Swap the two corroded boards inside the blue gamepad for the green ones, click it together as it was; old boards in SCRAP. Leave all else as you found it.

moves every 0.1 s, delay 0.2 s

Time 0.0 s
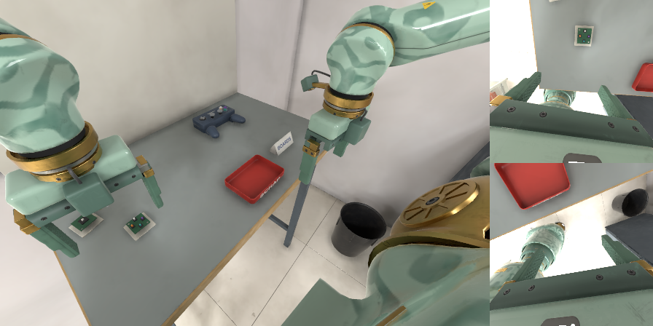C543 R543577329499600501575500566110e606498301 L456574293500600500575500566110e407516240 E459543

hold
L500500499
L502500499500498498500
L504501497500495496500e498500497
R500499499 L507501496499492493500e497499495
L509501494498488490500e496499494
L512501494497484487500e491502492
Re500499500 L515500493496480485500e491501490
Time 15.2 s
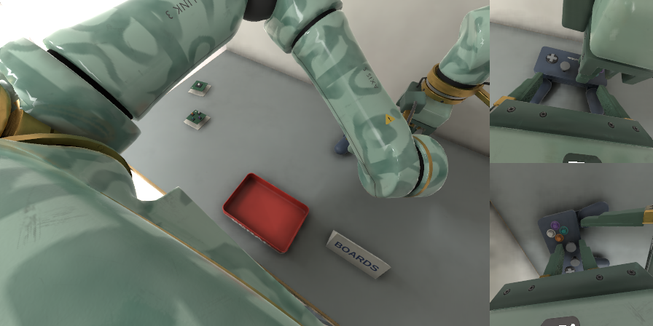C559 R584592322500600501439501421030e598533250 L576595318547563561579500439103e507527332 E542558

hold
R500500500
hold
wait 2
L499511500
L499513500
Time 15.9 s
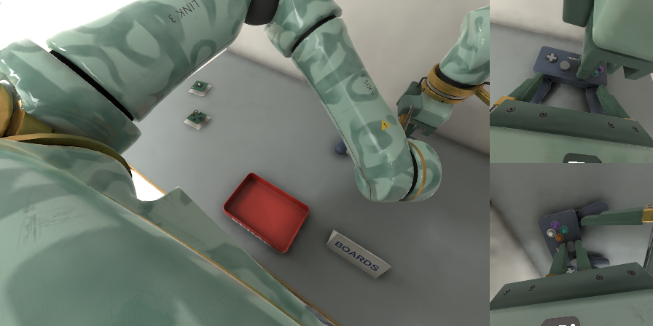C559 R585592322500600501439501421017e598533250 L576595318548562562579500439103e507527332 E542558

R500498501 L499514500
R501495502
R501492502
R501489502
R501489501
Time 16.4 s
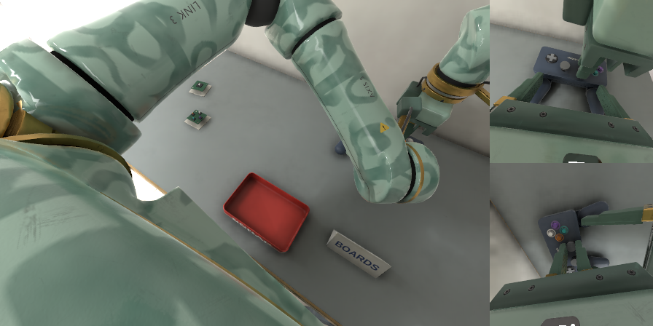C559 R585592322500600500439500421017e598532251 L576595318549560563579500439103e508528332 E542558

R501493501
R502496501
hold
hold
hold
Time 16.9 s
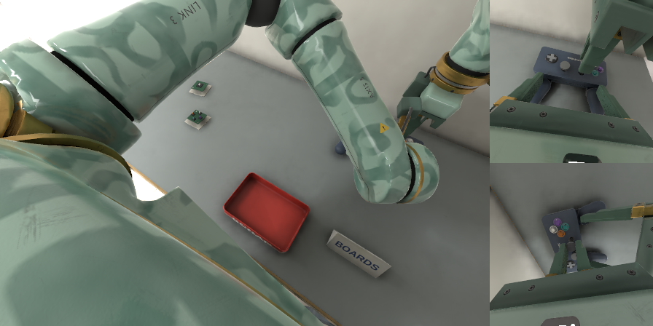C559 R585588322500600501439501421017e598530251 L576595319549560563579500439103e508528332 E542558

hold
hold
R502501502
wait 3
R514501495
R528500489
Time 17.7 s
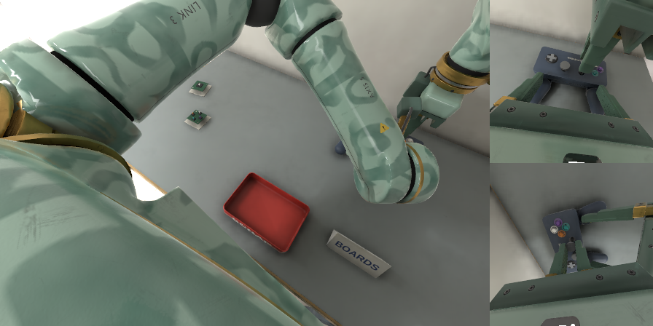C559 R585588323500600501439501421017e597530251 L576595319549560563579500439103e508528332 E542558

R541500484
R547500481
R549501480
R545504482
R532512488
